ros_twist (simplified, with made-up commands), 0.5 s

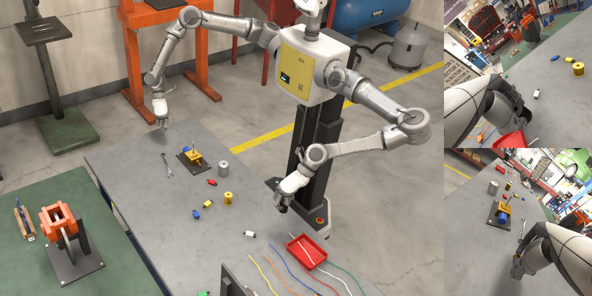R 632 -326 79, 0 0 -100, 40 91 0, 0, tips 18 40 122, 19 62 124, 7 49 68, -12 47 60. L 536 438 166, 0 0 -100, -100 2 0, 26, tips 15 -28 134, 26 -69 136, 6 -71 135, -11 -46 61. Base. Camera 1363 1169 1299, -46 -63 -63, -82 57 3

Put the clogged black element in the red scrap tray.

right_twist: {linear: {x: 0.000, y: 0.000, z: 0.000}, angular: {x: 0.00, y: 0.00, z: 0.00}}
right_gripper: {position: 0.000}
right_thumb: {thumb_x: 0.000, thumb_y: 0.000, thumb_z: 0.000}
right_index: {index_x: 0.000, index_y: 0.000, index_z: 0.000}
right_middle: {middle_x: 0.000, middle_y: 0.000, middle_z: 0.000}
right_ring: {ring_x: 0.000, ring_y: 0.000, ring_z: 0.000}
left_twist: {linear: {x: -0.026, y: 0.218, z: -0.053}, angular: {x: 0.00, y: 0.00, z: 0.19}}
left_gripper: {position: 0.011}
left_thumb: {thumb_x: 0.000, thumb_y: 0.000, thumb_z: 0.000}
left_index: {index_x: 0.000, index_y: 0.000, index_z: 0.000}
left_middle: {middle_x: 0.000, middle_y: 0.000, middle_z: 0.000}
left_ring: {ring_x: 0.000, ring_y: 0.000, ring_z: 0.000}
cmd_vel: {linear: {x: 0.000, y: 0.000}, angular: {z: 0.000}}
